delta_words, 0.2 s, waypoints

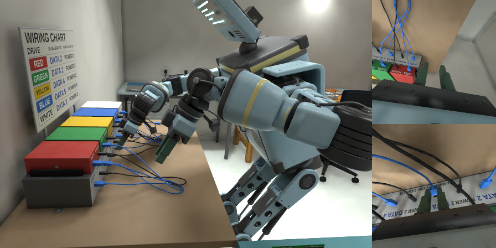R -250 426 898, -50 87 -6, 10 0 -99, 16. L -51 285 555, -49 87 -6, 10 -1 -99, 28. Base. Camera 1288, 2 34 94, 100 -5 0

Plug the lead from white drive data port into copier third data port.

R left 8 down 2 close 16 L away 1 B500500500
